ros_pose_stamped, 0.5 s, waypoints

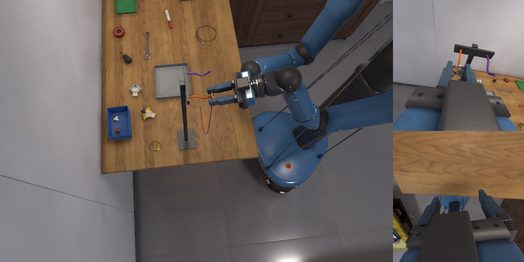R 432 -161 142, 0 0 -100, 0 -100 0, 94. L 651 -38 526, 94 -23 -26, -24 -97 0, 30. Base. Camera 837 294 1263, -13 -31 -94, -94 35 1
right_pose: {position: {x: 0.4320, y: -0.1614, z: 0.1416}, orientation: {x: 1.000, y: 0.000, z: 0.000, w: 0.000}}
right_gripper: {position: 0.0940}
left_pose: {position: {x: 0.6508, y: -0.0379, z: 0.5258}, orientation: {x: 0.787, y: -0.095, z: 0.605, w: 0.075}}
left_gripper: {position: 0.0297}
base: {forward: 0.0000, left: 0.0000, turn_left: 0.000}

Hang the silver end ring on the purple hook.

right_pose: {position: {x: 0.4318, y: -0.1612, z: 0.1417}, orientation: {x: 1.000, y: 0.000, z: 0.000, w: 0.000}}
left_pose: {position: {x: 0.6032, y: -0.0566, z: 0.5472}, orientation: {x: 0.787, y: -0.095, z: 0.605, w: 0.075}}
left_gripper: {position: 0.0000}
base: {forward: 0.0000, left: -0.0001, turn_left: 0.000}
